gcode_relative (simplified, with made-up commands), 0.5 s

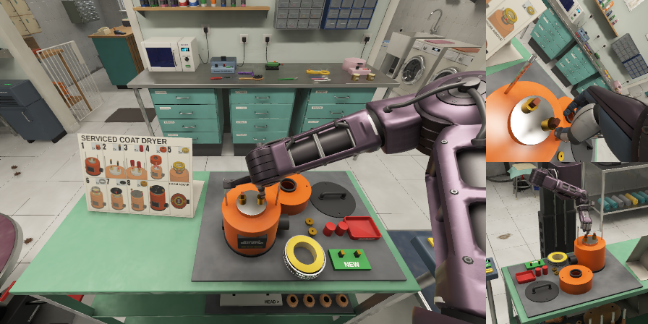R 486 -89 234, -2 -14 -99, 100 -7 -1, 13, tips 12 21 105, 13 57 106, 5 37 62, -8 34 55, -18 33 50. Base. Camera 135 -9 652, 75 -6 -66, -8 -100 0

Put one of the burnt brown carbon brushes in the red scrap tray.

G91 G1 X0.5 Y0.1 Z-16.3 A0.0 B0.0 C0.0 S0.0
M100 (thumb) 0.2 10.7 0.1
M100 (index) 1.2 -11.1 0.2
